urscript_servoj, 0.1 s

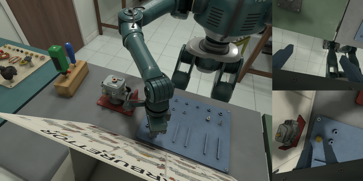R joints 87 26 -97 67 -90 80 -77, 575 -163 51, 1 0 -100, -88 -48 -1, 25. L joints 140 77 -108 114 -67 113 -140, 331 366 307, 0 0 -100, 0 -100 0, 110. Torso joints 356. Base. Camera 861 -113 563, -63 -25 -73, -37 93 0
servoj([1.5108, 0.4484, -1.6923, 1.1702, -1.5683, 1.4018, -1.3473]) # right
rq_move(197) # right
servoj([2.4459, 1.3457, -1.8869, 1.9886, -1.1615, 1.9804, -2.4421]) # left
rq_move(0) # left
set_torso([0.356])
set_base([0.000, 0.000, 0.0000])

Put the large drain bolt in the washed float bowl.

servoj([1.5074, 0.4459, -1.6947, 1.1658, -1.5690, 1.4031, -1.3484]) # right
set_base([0.000, 0.000, 0.0001])
